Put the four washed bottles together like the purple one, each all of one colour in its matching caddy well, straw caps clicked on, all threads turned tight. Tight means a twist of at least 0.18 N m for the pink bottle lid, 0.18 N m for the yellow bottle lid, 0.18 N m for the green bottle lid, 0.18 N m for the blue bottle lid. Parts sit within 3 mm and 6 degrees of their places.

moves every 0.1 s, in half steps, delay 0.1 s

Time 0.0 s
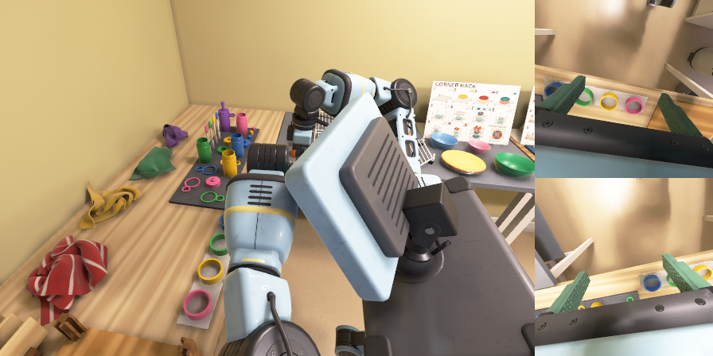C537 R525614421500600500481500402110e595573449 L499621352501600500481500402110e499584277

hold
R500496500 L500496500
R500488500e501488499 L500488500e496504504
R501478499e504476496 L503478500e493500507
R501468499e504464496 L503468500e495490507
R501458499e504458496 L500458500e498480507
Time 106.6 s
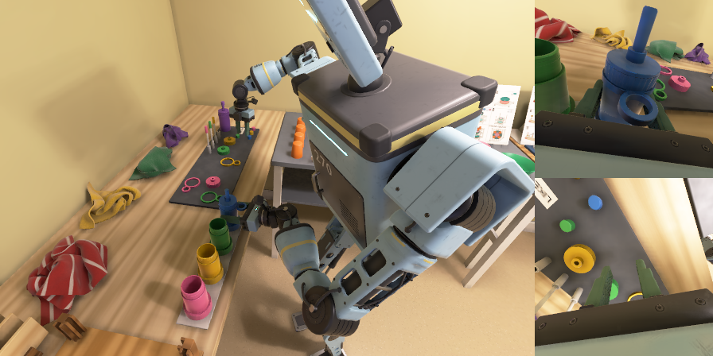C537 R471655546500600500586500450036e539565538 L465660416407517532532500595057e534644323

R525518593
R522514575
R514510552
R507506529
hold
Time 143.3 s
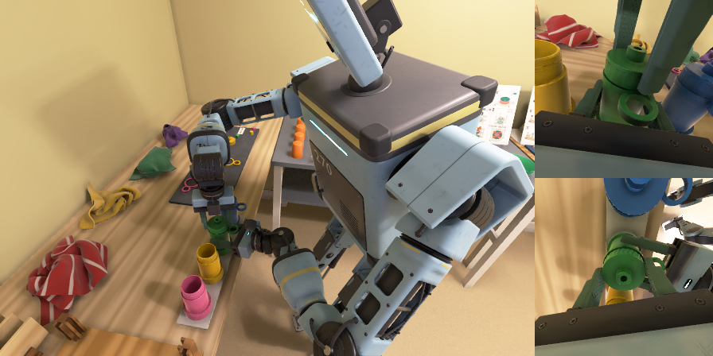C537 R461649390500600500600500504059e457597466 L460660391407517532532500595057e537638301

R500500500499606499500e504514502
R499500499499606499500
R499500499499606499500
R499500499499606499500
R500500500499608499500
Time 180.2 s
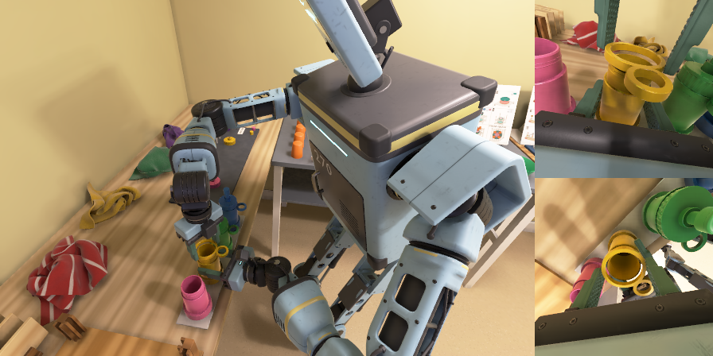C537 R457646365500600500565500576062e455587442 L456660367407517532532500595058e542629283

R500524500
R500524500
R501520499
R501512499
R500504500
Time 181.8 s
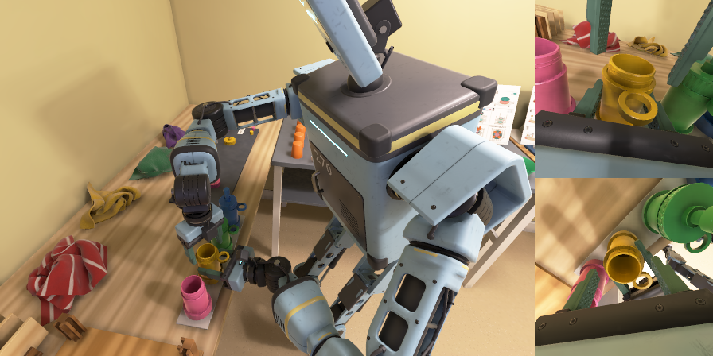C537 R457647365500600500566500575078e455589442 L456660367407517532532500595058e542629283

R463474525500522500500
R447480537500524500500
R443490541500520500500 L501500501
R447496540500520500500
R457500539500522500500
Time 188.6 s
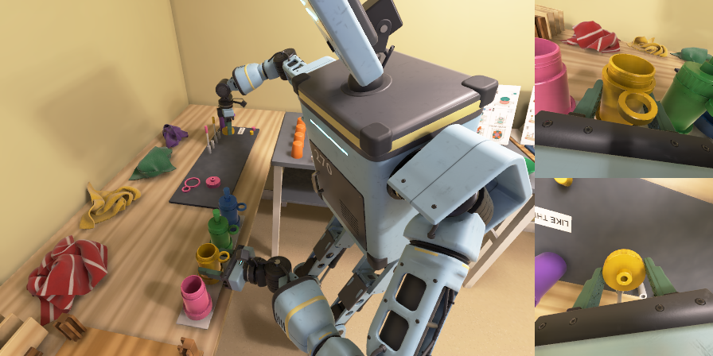C537 R451654554500600500531500405059e520571537 L456660367407517532532500595058e543628283

R491468427500448500500e507500502
R489480410499438499500
R487490399499436499500
R489498392500436500500
R487496390500436500500
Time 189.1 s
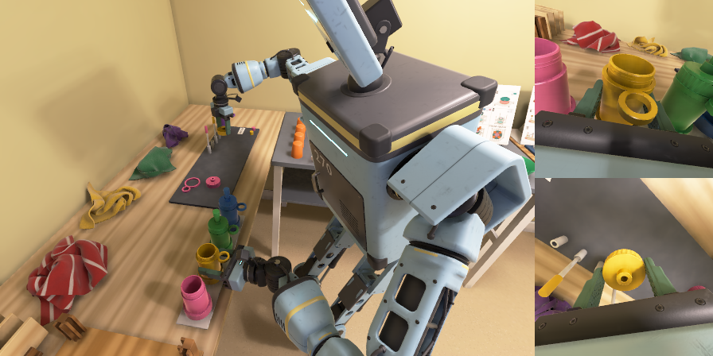C537 R448646532500600500571500430059e522571537 L456660367407517532532500595058e542629283

R487496393499436499500
R486496392499436499500
R487496390499436501500
R487496390499436501500
R487496393500436500500
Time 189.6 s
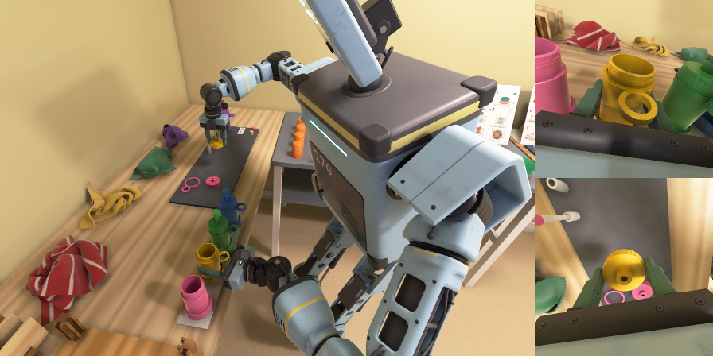C537 R444645499500600500600500491059e509574534 L456660367407517532532500595058e542629283

R487494390499436499500
R487496393499436499500
R487496393499436501500e430516461
R487496393499436501500e427512455
R486494392500436500500
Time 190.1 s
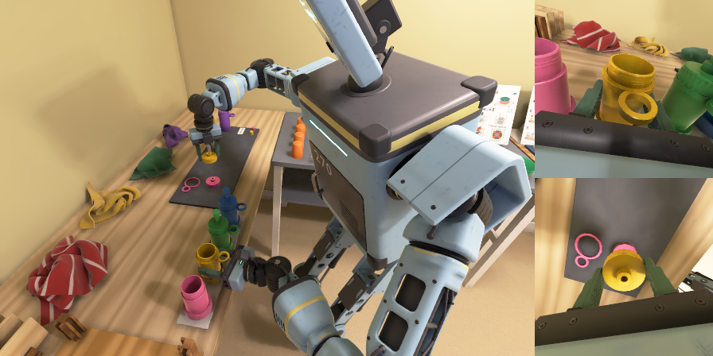C537 R440644469500600500586500551059e489578524 L456660367407517532532500595058e542629283

R487496393500436500500
R486492392499436501500
R486496392499436501500
R486496394500438500500
R487496393500436500500e439502415
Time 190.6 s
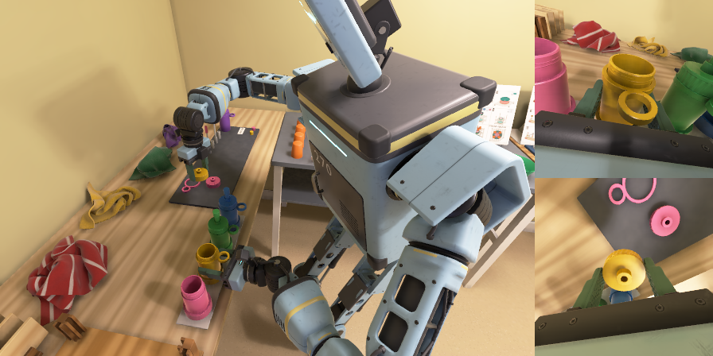C537 R437643439500600500540500592059e470583505 L456660367407517532532500595058e542629283

R487496390499436501500
R487496393499436501500
R489496392499436501500
R494494392499434501500
R504494394500434500500
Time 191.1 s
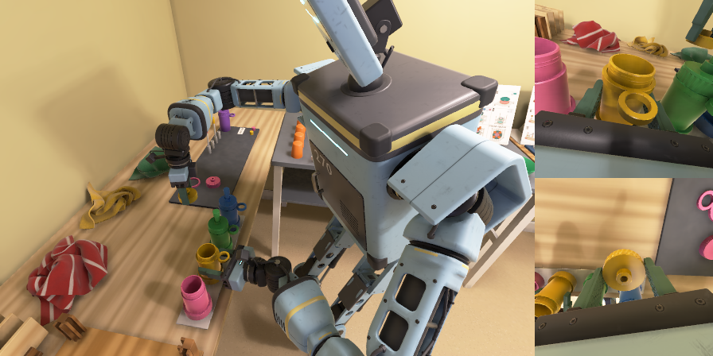C537 R433641412500600500485500599059e459583484 L456660367407517532532500595058e542629283

R522496399500432500500e479494411
R540496404499430501500e486492419
R556494412499434501500e491496427
R568496417499436501500e495500429
R573500423499442501500e499502431
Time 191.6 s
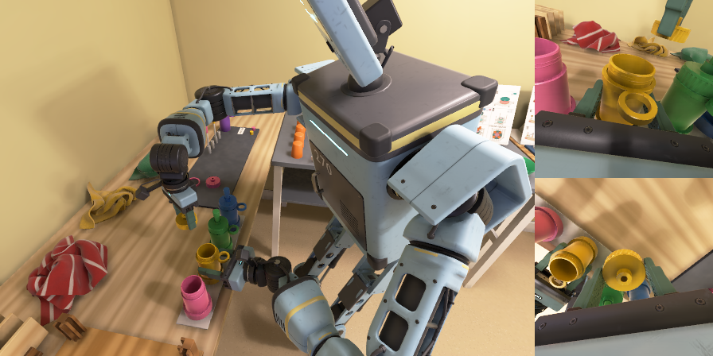C537 R443640382500600500424500564059e454583456 L456660367407517532532500595058e542629283

R569502427500448500500
R550506447500456500500
R529512469499462499500
R513514488499476499500
R504514499500490500500
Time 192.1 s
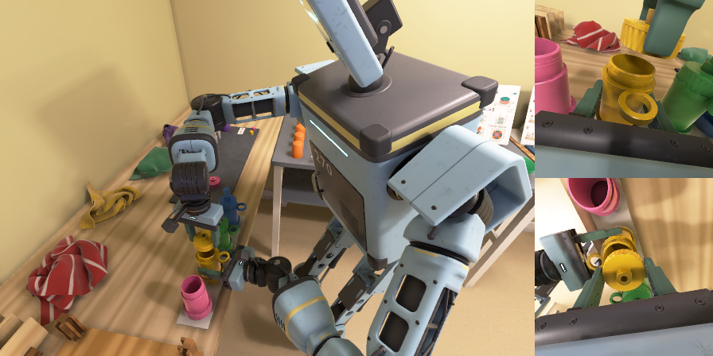C537 R457641367500600500404500528059e454584444 L456660366407517532532500595058e542629283

R500508500
hold
R500500500
hold
R500500500
R499502493
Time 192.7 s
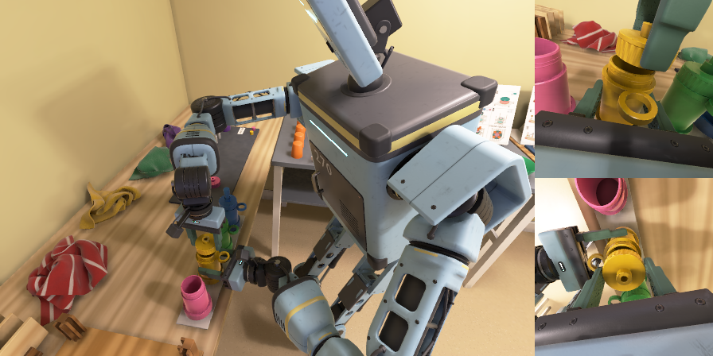C537 R457643367500600500403500523059e455585444 L456660367407517532532500595058e542629283

R499506484
R499508487
R499510496
R500510500
R500510500
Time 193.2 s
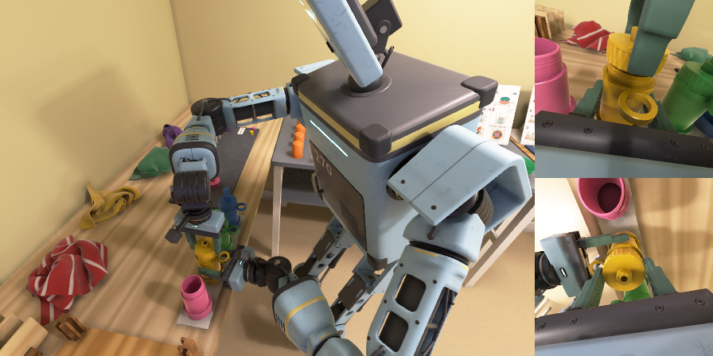C537 R457645365500600500403500524059e455586441 L456660367407517532532500595058e542629283

R500512500
R500514500
hold
R500502500
hold
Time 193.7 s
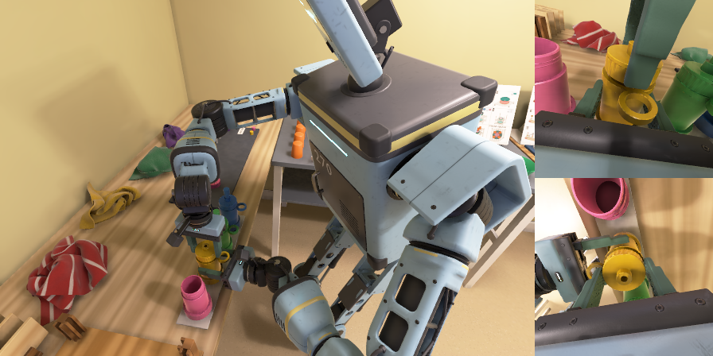C537 R457648365500600500403500524059e455587441 L456660367407518532532500595058e542629283

hold
R500502500499516499500
R500502500499538499500
R500502500500564500500e500502500
R500502500500586500500
R500502500499600499500
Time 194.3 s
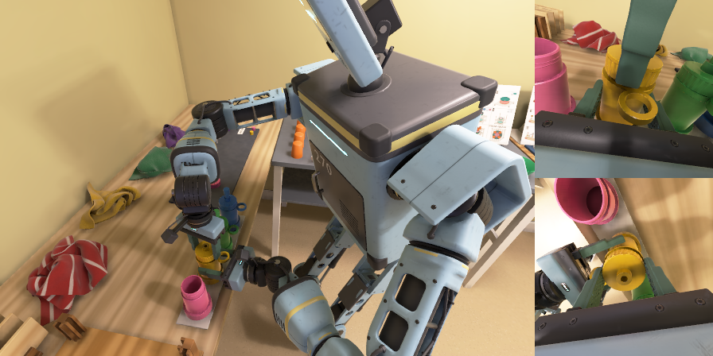C537 R457648365500600500413500550059e455588441 L456660367407518532532500595058e542629283

R500502500499608499500
R500502500499612499500e501508501
R500502500499610499500
R500502500499610499500
R500502500499610499500
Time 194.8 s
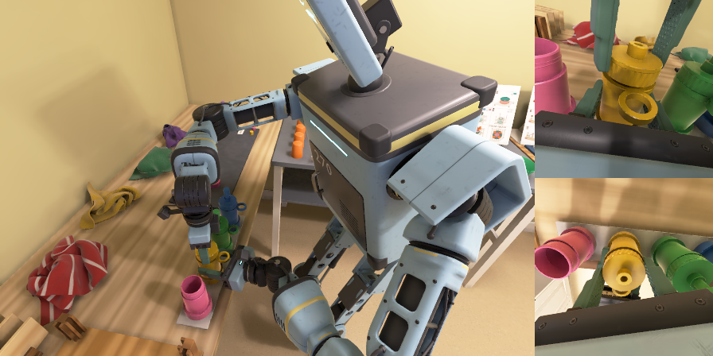C537 R457648365500600500496500600059e456590442 L456660367407517532532500595058e542629283

R500500500499612499500
R500500500499610499500e503510503
R500500500499610499500
R500502500500610500500
R503502500500608500500
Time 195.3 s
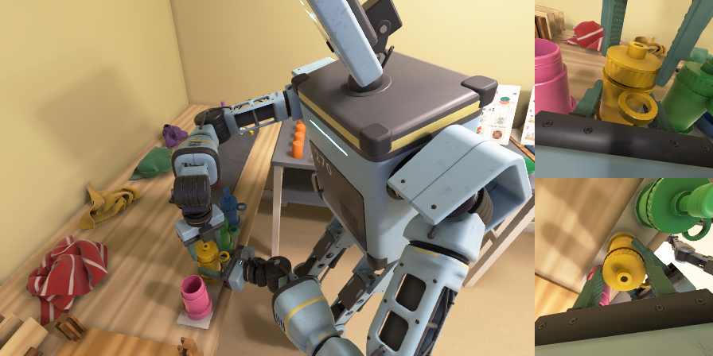C537 R457648366500600500585500552059e457594442 L456660366407518532532500595058e542628283

R501500499500610500500e503514500
R501500499500610500500
R501500499499612499500
R501500499499610499500
R501500499500610500500e506516497
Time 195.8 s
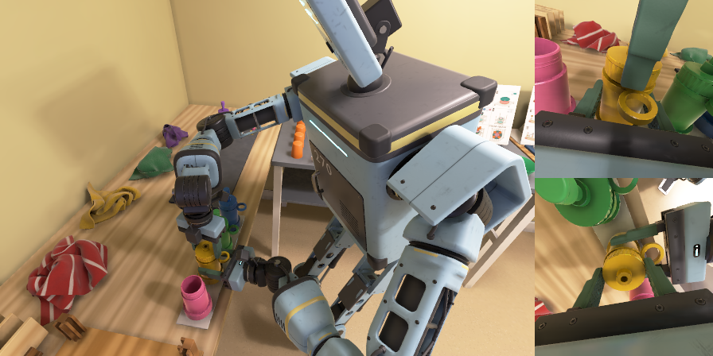C537 R457649366500600500588500452059e458599442 L456660367407517532532500595058e542629283

R500500497500612500500 L500500500
R500500497499610499500
R500500497499610499500
R500500497499612499500e509518498
R500500497500608500500
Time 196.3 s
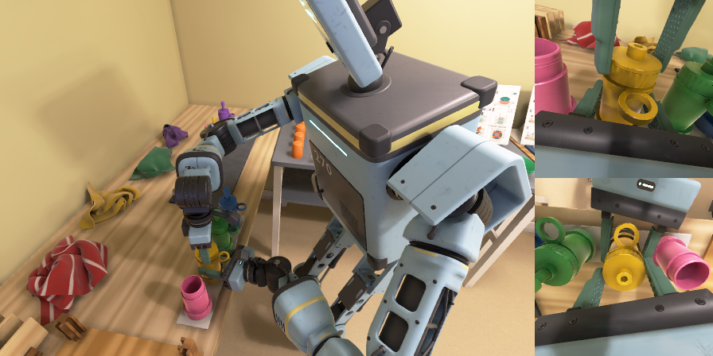C537 R457649365500600500501500400059e460605441 L456660366407518532532500595058e542629283

R499500499500608500500e507516496
R499502499499604499500e500502500
R499500499497592500500
R499498499499570501500
R501500499500546500500e503506497
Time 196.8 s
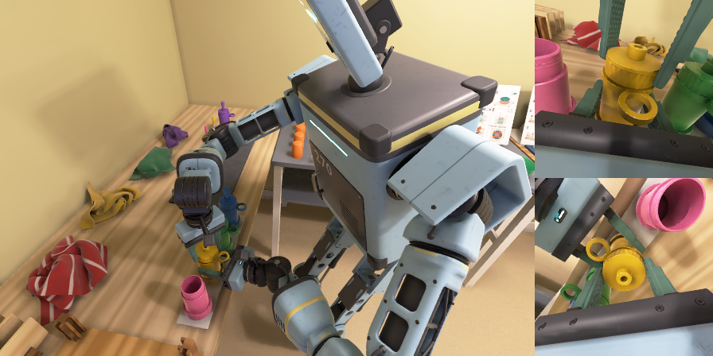C537 R457649365500600500414500449059e462609440 L456660366407517532532500595058e542629283

R500500497500522500500
hold
hold
R500500500497500500515
hold
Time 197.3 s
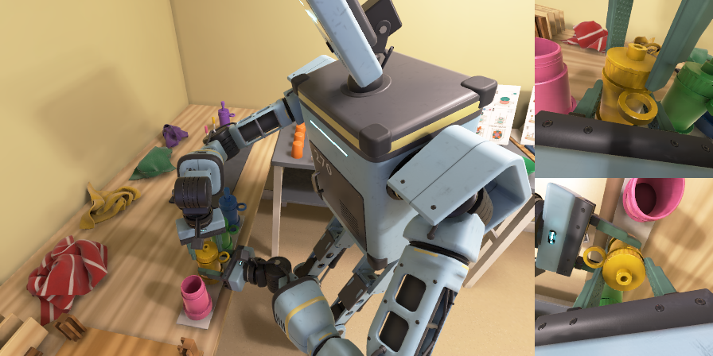C537 R457649365500600500407500462061e462609440 L456660366407517532532500595058e542629283

R500500500500500500500
R500500500
R500500500500496500500
R499500501500484500500
R499500501500466500500
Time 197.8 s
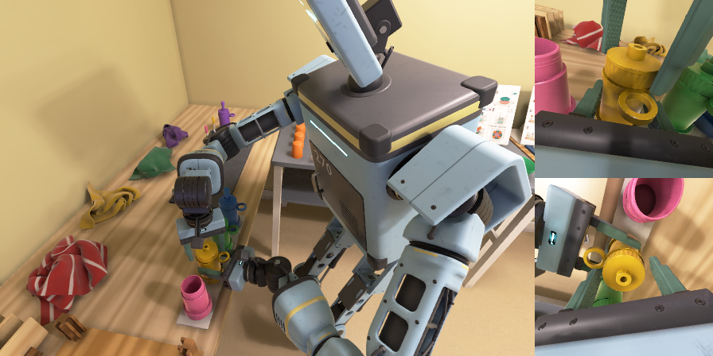C537 R457649365500600500408500462074e462609440 L456660367407517532532500595058e542629283

R501502501500440500500
R501500501501418501500
R500498500501404501500
R500500500500398500500e490474504
R500500500500394500500
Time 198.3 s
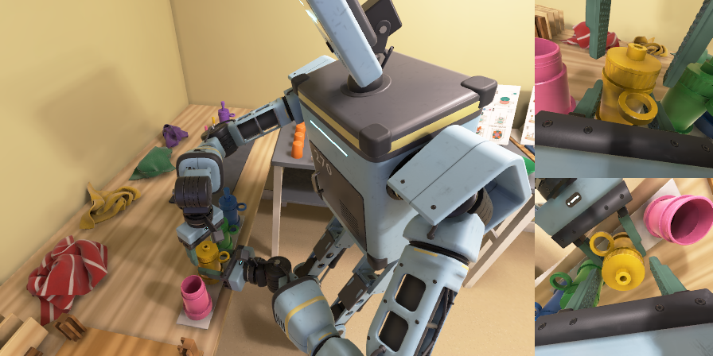C537 R457649365500600500447500415074e461606441 L456660367407517532532500595058e542629283

R500500500500396500500
R500502500500396500500
R500500500500394500500
R500500500500394500500e491478502
R500500500500394500500
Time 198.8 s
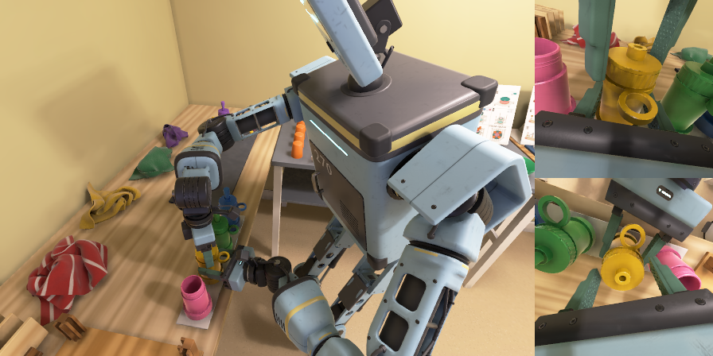C537 R457649365500600500544500410074e459600441 L456660367407517532532500595058e542629283

R500500503500394500500
R501500501499394501500
R500500500499394501500
R500500500500394500500e496480498
R500500500500394500500
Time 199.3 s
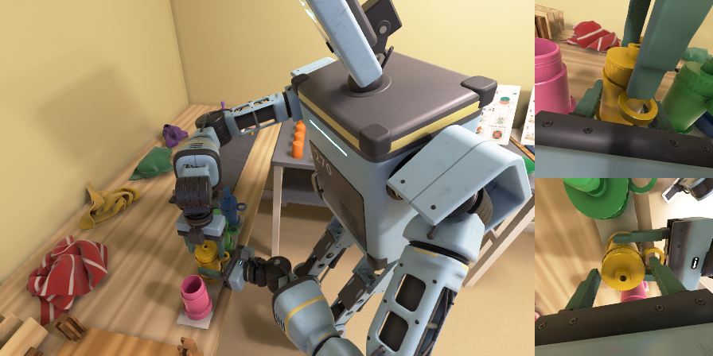C537 R457649365500600500600500490074e457596442 L456660367407517532532500595058e542629283

R500500500501394501500
R500500500501394501500
R500500500500394500500
R500500500500402500500e496486501
R499500501499414501500
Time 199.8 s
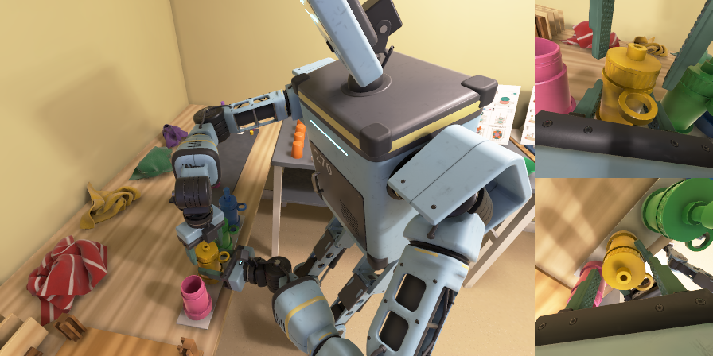C537 R457649365500600500560500580074e456592442 L456660367407517532532500595058e542629283

R500500500499436501500
R500498500500460500500
R500500500500480500500
R500500500500494500500
hold
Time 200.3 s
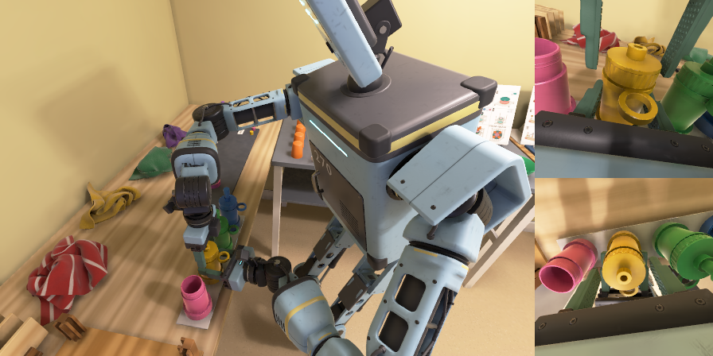C537 R457649365500600500512500599074e456590442 L456660367407517532532500595058e542629283

hold
R500500500500500500480
hold
hold
hold
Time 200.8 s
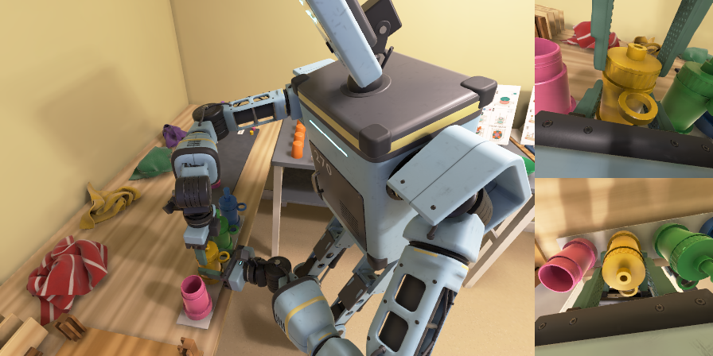C537 R457649365500600500511500599059e456590442 L456660366407517532532500595058e542629283

R500500500500504500500
R500500500500524500492
R500500500500546500500
R500500500500562500500e500502500
R500500500500574500500
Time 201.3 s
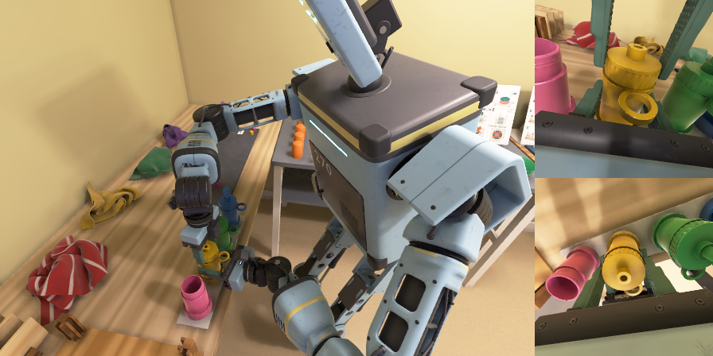C537 R457649365500600500535500594059e456591442 L456660367407517532532500595058e542629283

R500500500500588500500
R500500500499598499500
R500500500499604499500e503510500
R500500500500606497500
R500500500500606497500
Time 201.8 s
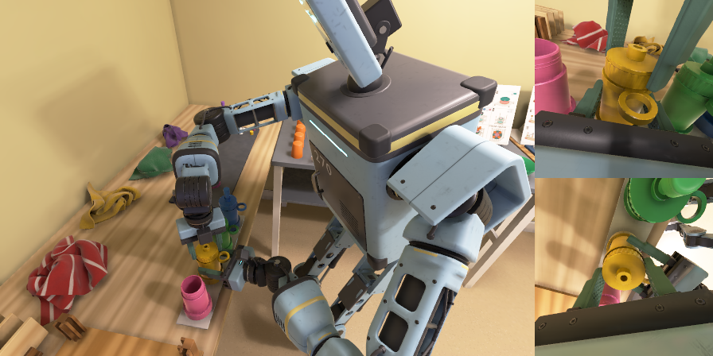C537 R457649365500600500595500531059e456593442 L456660367407518532532500595058e542629283

R501500499500608500500
R501500499500608500500e503512500
R500500500499608499500
R500500500499608499500
R500500500499608499500
